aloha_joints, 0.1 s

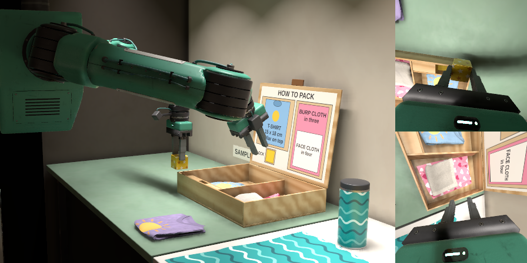R joints 75 43 -84 107 -125 70 -30, 654 -159 220, 48 13 -87, 86 11 49, 30. L joints 91 37 -113 110 84 -69 -102, 518 153 144, -1 0 -100, -9 100 0, 44. Torso joints 731. Base. Camera -74 -1432 493, 38 91 -15, 92 -39 0
[1.596, 0.649, -1.977, 1.914, 1.465, -1.197, -1.777, 0.40, 1.301, 0.751, -1.460, 1.866, -2.190, 1.215, -0.530, 0.28, 0.731, 0.000, 0.000, 0.000]

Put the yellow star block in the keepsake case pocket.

[1.587, 0.559, -1.957, 1.818, 1.491, -1.196, -1.779, 0.32, 1.302, 0.751, -1.459, 1.867, -2.189, 1.216, -0.530, 0.28, 0.731, 0.000, 0.000, 0.000]
